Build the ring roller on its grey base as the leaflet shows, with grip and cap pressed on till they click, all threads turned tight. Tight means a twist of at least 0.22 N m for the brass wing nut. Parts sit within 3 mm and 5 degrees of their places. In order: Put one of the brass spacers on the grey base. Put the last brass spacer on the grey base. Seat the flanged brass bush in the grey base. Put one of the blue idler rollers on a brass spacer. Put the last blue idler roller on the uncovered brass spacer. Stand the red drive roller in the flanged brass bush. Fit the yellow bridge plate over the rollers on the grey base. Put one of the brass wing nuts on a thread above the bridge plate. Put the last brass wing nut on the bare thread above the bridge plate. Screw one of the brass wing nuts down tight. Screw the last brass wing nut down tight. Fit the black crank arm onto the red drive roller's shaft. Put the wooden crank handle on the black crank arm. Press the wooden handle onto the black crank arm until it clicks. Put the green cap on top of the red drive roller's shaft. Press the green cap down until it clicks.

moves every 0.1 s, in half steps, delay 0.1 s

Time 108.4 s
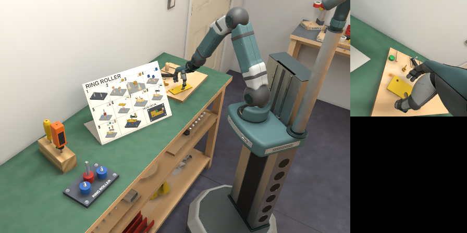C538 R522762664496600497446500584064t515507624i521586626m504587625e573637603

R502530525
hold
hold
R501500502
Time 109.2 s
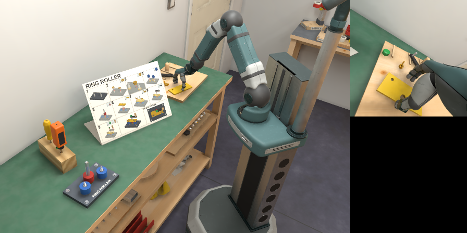C538 R522769671497600499446499584064t515507624i521586626m504587625e570643610

R501522502
R500516500
R500506500
hold
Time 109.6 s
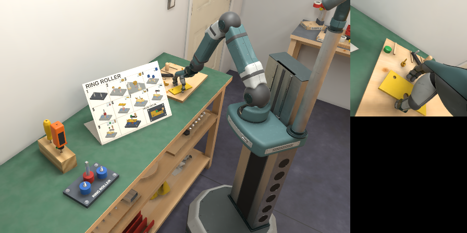C538 R522773671497600499446499584064t515507624i521586626m504587625e569646612

Rt500505500i500496500m500495500
hold
Rt500505500i500496500m500495500
Rt500499500i500495500m500495500
Rm500495500
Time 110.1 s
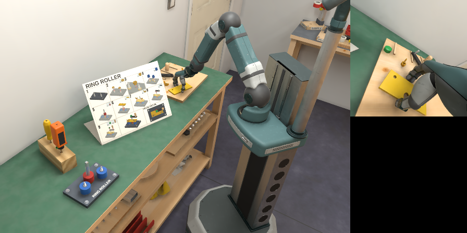C538 R522773671497600499446499584057t515510624i521582626m504582625e569646612

Ri500495500m501500500
Ri500495500m500501500
Ri500494500
Rt501510499i500494499m500496499
Rt502531495i500482496m500489498
Rt504548486i499471491m500483496
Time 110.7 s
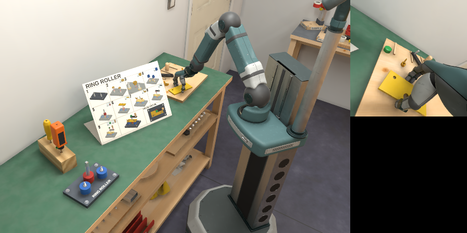C538 R522773671497600499446499584054t515509624i521576626m504580625e569646612

Rt505552482i499467488m500483495
Rt505543484i499475490m500487496
Rt505543484i499474490
Rt505544483i499473490m500486496
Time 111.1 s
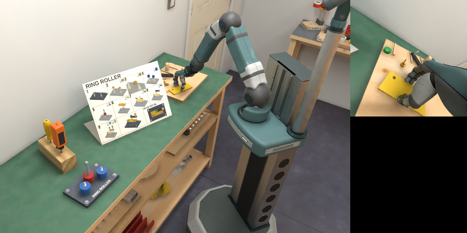C538 R522772671497600499446499584039t515518624i521570625m504575625e569645612

hold
hold
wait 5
R503508497
R503508495497502499500
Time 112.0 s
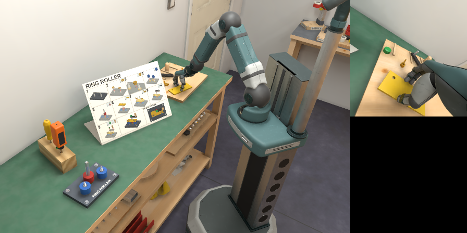C538 R522772671496600499446499584039t515519624i523570625m505575625e569645611

R503506495
R503502497
R502498499
R502494499
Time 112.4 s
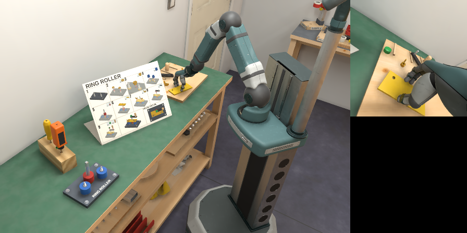C538 R522772671496600499447499585039t515519624i523570625m505576625e569645611

R500490500500500500500
R500486500
hold
hold
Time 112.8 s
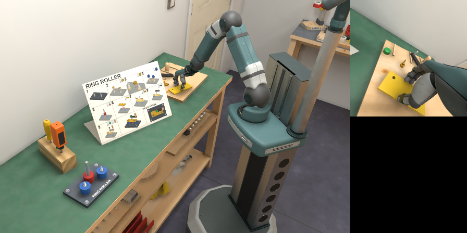C538 R522770671496600498447499585039t515519624i523570625m504576625e570644610

R501494502
hold
hold
R502492499
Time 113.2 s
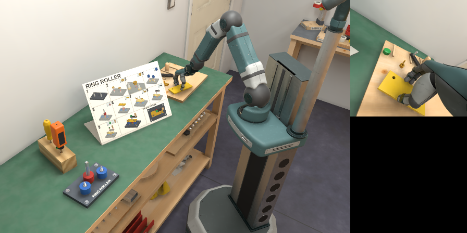C538 R522770671497600498447500585039t515519624i523570625m504576625e570644610

R502488499
R500484500501496497500
R500482500503492495500
R500480500506486492500
